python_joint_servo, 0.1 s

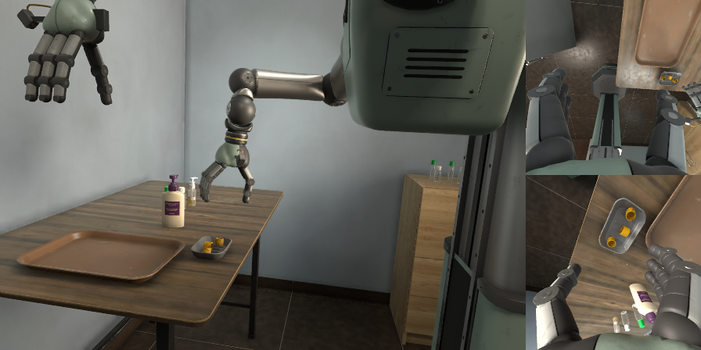R joints 21 73 -28 119 -84 -20 91, 412 -395 151, 14 3 -99, 84 53 13, 99, tips 0 -59 145, 23 57 146, 0 57 146, -23 57 146. L joints 128 1 -122 81 -65 42 -101, 560 -7 397, 0 0 -100, 0 -100 0, 126, tips 0 76 145, 23 -74 147, 0 -74 147, -23 -74 147. Torso joints 790. Camera 150 547 384, 17 -97 -17, -98 -18 5
right.servo_j([0.361, 1.282, -0.494, 2.074, -1.461, -0.346, 1.590])
right.gripper.move(0.099)
right.move_thumb(0.000, -0.059, 0.145)
right.move_index(0.023, 0.057, 0.146)
right.move_middle(0.000, 0.057, 0.146)
right.move_ring(-0.023, 0.057, 0.146)
left.servo_j([2.230, 0.014, -2.127, 1.413, -1.143, 0.732, -1.771])
left.gripper.move(0.126)
left.move_thumb(0.000, 0.076, 0.145)
left.move_index(0.023, -0.074, 0.147)
left.move_middle(0.000, -0.074, 0.147)
left.move_ring(-0.023, -0.074, 0.147)
torso.move(0.790)

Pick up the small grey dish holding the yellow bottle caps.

right.servo_j([0.513, 1.222, -0.691, 2.020, -1.472, -0.399, 1.767])
right.gripper.move(0.100)
right.move_index(0.023, 0.058, 0.146)
right.move_middle(0.000, 0.058, 0.146)
right.move_ring(-0.023, 0.058, 0.146)
left.servo_j([2.230, 0.013, -2.127, 1.412, -1.143, 0.733, -1.771])
